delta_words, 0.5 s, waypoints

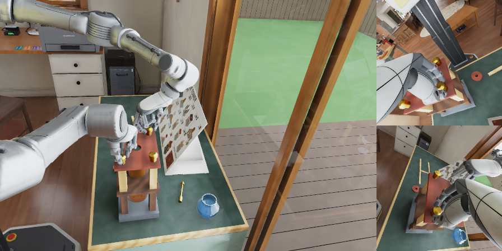R -150 581 646, 0 100 0, 17 0 99, 18, tips 16 34 134, 26 68 135, 6 67 135, -11 46 60. L -87 580 806, 0 100 -1, 94 0 34, 18, tips 16 -32 134, 26 -67 135, 7 -68 135, -11 -47 60. Base. Camera 866, 5 57 82, 100 -9 0

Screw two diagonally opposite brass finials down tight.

R down 1 away 1 cw 10 close 15t502525491i498488496m500490495r500500500 L down 2 tipaway 1 cw 10 close 14t503473491i498512496m499513495r500500500 B500500500
